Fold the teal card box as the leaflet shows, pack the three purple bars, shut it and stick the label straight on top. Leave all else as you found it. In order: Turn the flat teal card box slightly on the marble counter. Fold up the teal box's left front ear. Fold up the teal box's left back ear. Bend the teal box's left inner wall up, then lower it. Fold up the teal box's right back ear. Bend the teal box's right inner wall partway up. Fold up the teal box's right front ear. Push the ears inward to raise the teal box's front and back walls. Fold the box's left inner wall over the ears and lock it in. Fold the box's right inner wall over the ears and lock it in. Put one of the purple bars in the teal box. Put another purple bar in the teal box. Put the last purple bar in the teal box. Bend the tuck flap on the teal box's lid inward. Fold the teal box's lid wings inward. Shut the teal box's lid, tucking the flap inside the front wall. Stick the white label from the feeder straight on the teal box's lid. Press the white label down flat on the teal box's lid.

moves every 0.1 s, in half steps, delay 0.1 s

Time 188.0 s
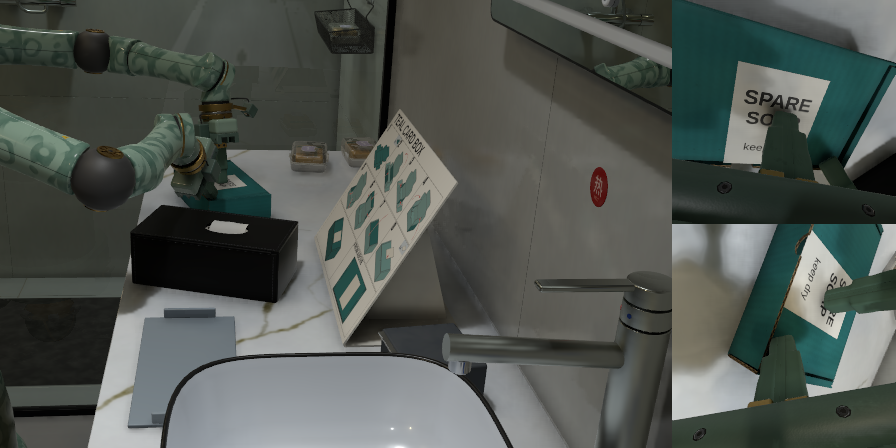C522 R445650661523573565524431569000e418607555 L447650680510598481546479414000e376593718

L514516511
hold
hold
R498528498
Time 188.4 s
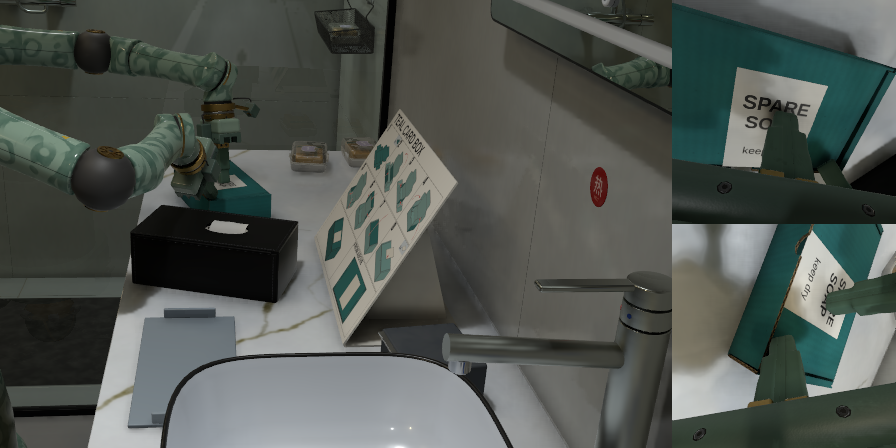C522 R445650661523573565524431569000e418607555 L448650680510598481546479414000e376593718

R498536498
L514516511
R500536498 L518514513
L520516514
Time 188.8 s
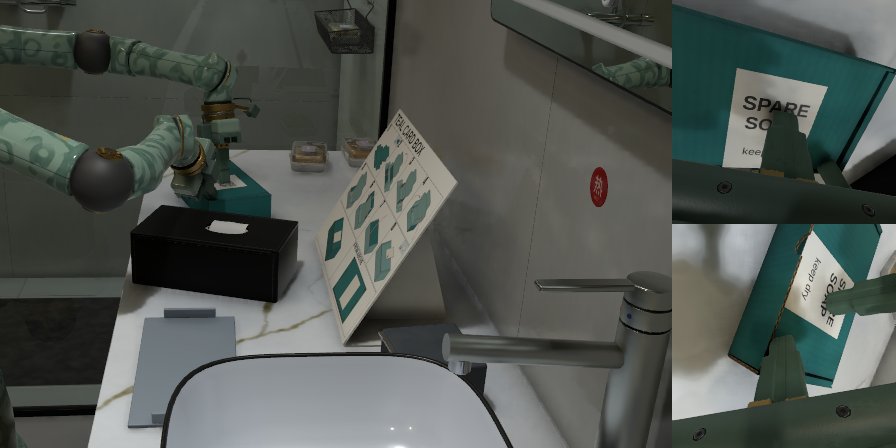C522 R445650661524572565523431568000e418607555 L448650681510598481546479414000e376593717

L520516514
L520516514
L520518514
L518516513
